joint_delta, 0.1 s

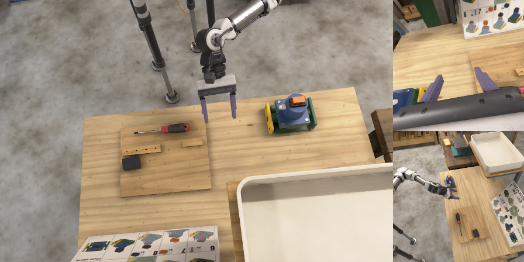R joints -57 79 91 131 143 68 -63, 761 -112 159, 74 -25 -62, -31 -95 2, 74. Torso joints 670. Base. Camera 1072 -254 995, -34 6 -94, 43 90 -9

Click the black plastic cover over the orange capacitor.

R593481515495565563431500 B500500500
